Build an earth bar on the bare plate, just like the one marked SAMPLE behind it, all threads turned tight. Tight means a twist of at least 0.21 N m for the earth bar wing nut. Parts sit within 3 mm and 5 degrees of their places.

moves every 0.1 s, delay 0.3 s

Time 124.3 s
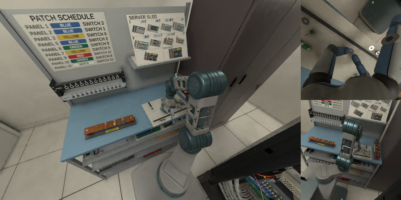C545 R537662379500600500404500473014t500484657i624500638m500517657r376500638e551554323

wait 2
Rt500504500m500496500
hold
Rt500504500m500495500
Rt500504500m500495500
Rt500504501m500494500
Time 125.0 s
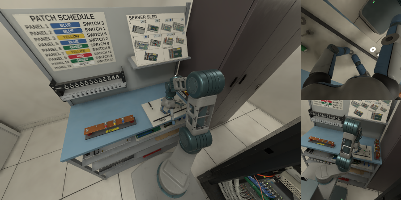C545 R537663380500600500404500473013t500484657i624500638m500516657r376500638e551554324

Rt500504500m500494499
Rt500505500m500493499
Rt500502499m500495498
R502502500t500504498i498500502m500492496r501500501
Rt500505497i495500505m500490495r504500503
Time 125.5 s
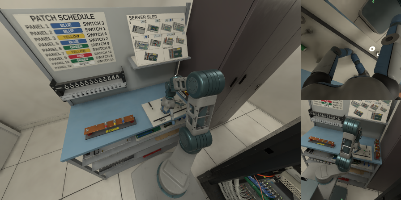C545 R536663380499600500404499473003t500491658i624500638m500513659r376500638e551554324

Ri493500506r505500505
Ri493500506r506500505
Ri494500505r505500504
R501500500i495500504r507500505
R501497500i497500502r507500505
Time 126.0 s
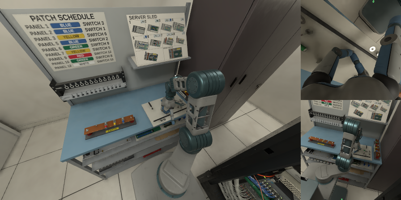C545 R537663380499600500404499473000t500493657i620500642m500510658r379500640e551554324

R500485500
R499468500r505500504
R489456497i497500502r505500503
R472453493500502500500i495500503r505500503
R454462488499505500500r505500503
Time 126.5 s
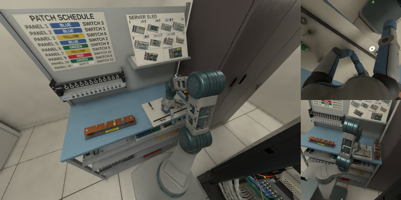C545 R537661380500600500404500473000t500493657i613500647m500510658r388500647e551554322

R441477485499507499500i496500503
R435490483499508500500i495500503
R433497482500510500500i496500502
R433500482500511500500i499500500
R433500483500511501500i499500500
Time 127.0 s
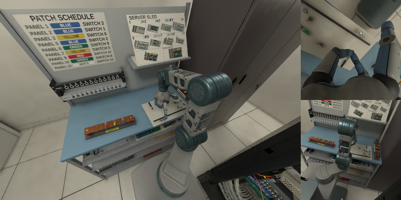C545 R516641374500600500402500481000t500493657i608500650m500510658r394500651e545551314

R433500483499511501500
R434500482499510501500
R434500482500508500500e463504513
R435500483500505500500
R446502485500503501500
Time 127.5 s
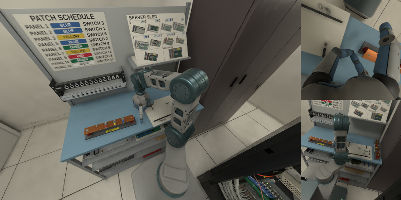C545 R484640366500600500400500499000t500493657i605500652m500510658r395500652e532551318

R461506490
R480506495
R493503499
hold
hold
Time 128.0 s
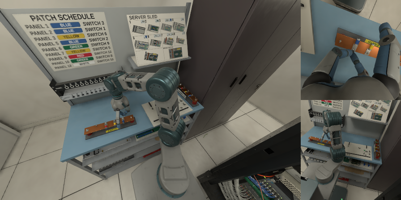C545 R453642357501600500400501508000t500493657i605500652m500510658r395500652e512554323

hold
hold
hold
hold
R501507501
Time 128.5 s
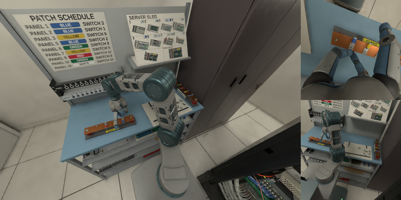C545 R452642357500600500400500508000t500493657i605500652m500510658r395500652e511554323

R501514501
R500514501
R500509500
R500505500
R500504500
R500503500
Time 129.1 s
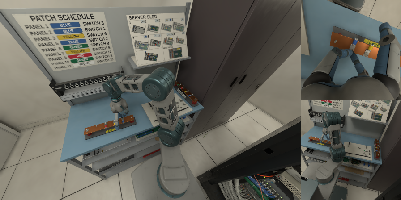C545 R452647357500600500400500508000t500493657i605500652m500510658r395500652e510555324

R500502500
hold
hold
Rt500504498m500492496
Rt500496500i505500497m500501498r495500497
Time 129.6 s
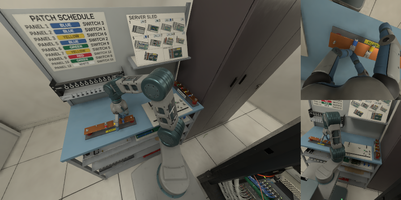C545 R452649357500600500400500508000t500493657i605500652m500510658r395500652e510555324

Rt500484501i512500493m500516500r488500492
Rt500471501i514500490m500524500r486500490
Rt500477500i514500490m500526501r487500490
Rt500483500i509500492m500518500r491500493
Ri506500494
Rt500496500r496500497
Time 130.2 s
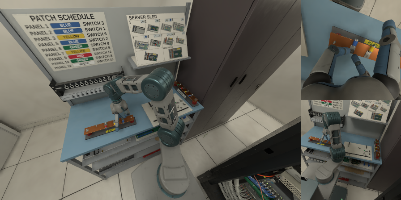C545 R452649357500600500400500508022t500479658i614500646m500520658r386500646e510555324

hold
hold
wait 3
R500497500
R500492500
R500486500
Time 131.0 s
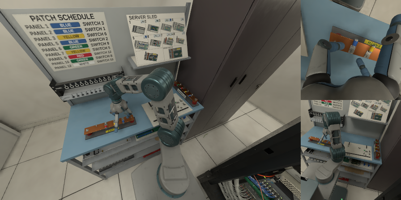C545 R452649357500600500400500508057t500462658i624500638m500538658r376500638e510555324

R503482501
R516484508
R532489515
R549494523500499500500
R560498528500498500500
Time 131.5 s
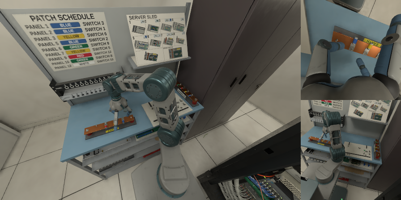C545 R453642358500600500400500508057t500462658i624500638m500538658r376500638e512554323

R565500530500497500500
R566500531500496499500
R565500531500495499500
R565500530500494499500
R565500530500494500500
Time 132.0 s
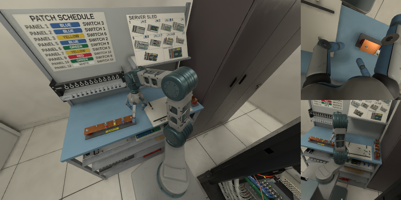C545 R485640373499600500400499504057t500462658i624500638m500538658r376500638e531552322

R565500530500494500500
R565500531500494499500
R565500531501494499500
R565500531501494499500
R565500531501495499500
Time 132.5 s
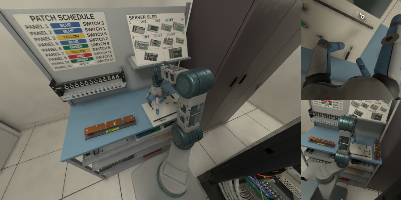C545 R520640389499600499400499492057t500462658i624500638m500538658r376500638e543553325

R565500531500497500500
R561502529501498500500
R545509521e519512518
R525515513501500499500e512510513
R509511506
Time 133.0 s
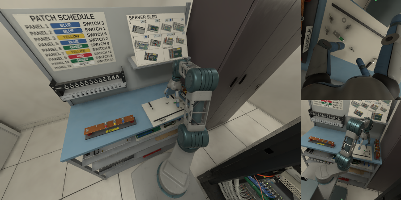C545 R552640404499600499401499485057t500462658i624500638m500538658r376500638e552557333

hold
R499500500
hold
hold
hold
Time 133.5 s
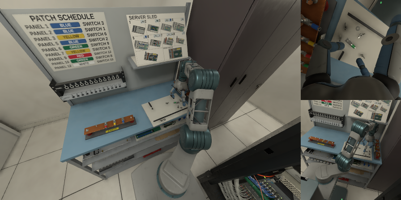C545 R562645409500600500401500484057t500462658i624500638m500538658r376500638e558561340

hold
R500517500
R501533499500499500500
R501537499
R501531500
R500522500
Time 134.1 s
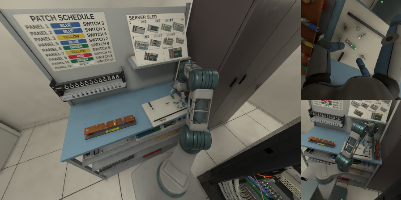C545 R562650409500600500401500484057t500462658i624500638m500538658r376500638e558561340

R500515500
R500509500
R500506500
hold
hold
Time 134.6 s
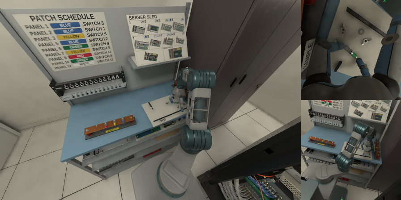C545 R562663409500600500401500483057t500462658i624500638m500538658r376500638e558565345

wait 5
Rt500505500m500495500
hold
Rt500505500
Rt500505500m500494500
Rt500505500m500494500
Rt500505500
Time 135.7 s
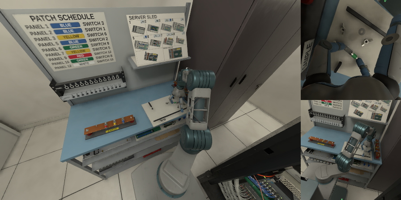C545 R562663409500600500401500483053t500465658i624500638m500537658r376500638e558565345

Rt500505500m500493499
Rt500505500m500498499
Rt500505500
Rt500502499m500493498
Rt500504498i498500502m500487496r502500502
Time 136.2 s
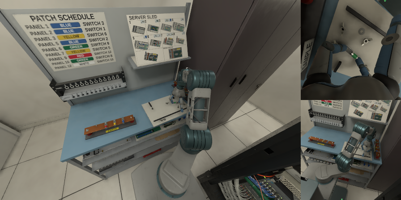C545 R562663409500600500401500483044t500472658i624500638m500534659r376500638e558565345

Rt500506497i494500505m500481494r506500506
Rt500508497i493500506m500483494r507500506
Ri493500506r507500506
Ri493500505r507500506
Ri493500505r507500505
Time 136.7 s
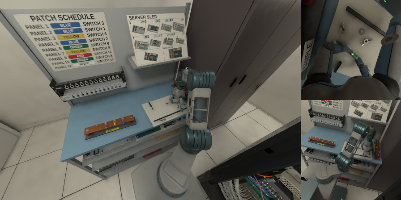C545 R562663409500600500401500483042t500473658i621500641m500533658r379500641e558565345

Ri493500505r507500505
Ri493500505
R500501500i493500505r506500504
R500499500
R500497500
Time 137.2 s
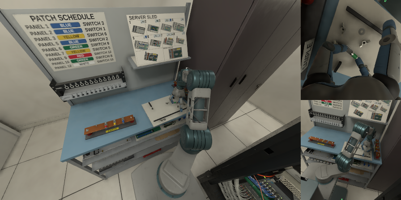C545 R562663409500600500401500483042t500473658i611500649m500533658r389500649e558565345

R500493500t500509496i500500499m500486495
R500478499
R497462498
R483454492500498500500i495500502r501500500
R465456484500496500500i492500504
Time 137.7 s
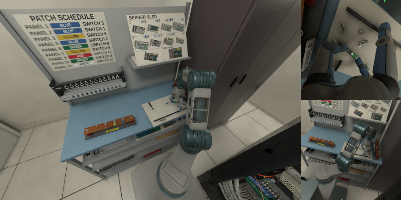C545 R562661409500600500401500483042t500472658i605500652m500532658r394500652e558565344

R449469476499491500500r502500501
R441484472499487500500r504500502
R437495470499483500500r505500503
R436499469499479500500
R436500469499475500500
